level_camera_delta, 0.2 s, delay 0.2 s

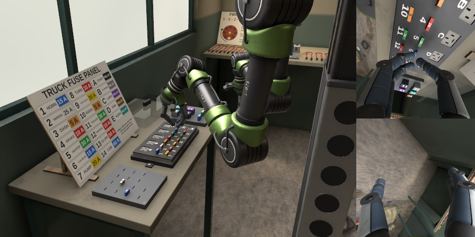R 282 570 1520, -12 78 61, -31 -61 73, 126, tips 0 -75 146, 12 74 147, -12 74 147. L -12 501 1079, 7 98 19, -99 5 9, 2, tips 0 10 145, 12 -10 146, -12 -9 146. Base. Camera 572, 0 41 91, 100 0 0

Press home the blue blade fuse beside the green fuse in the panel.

R500500500i500500500m500500500 L502501500482528509501t500501500i500500499m500499500
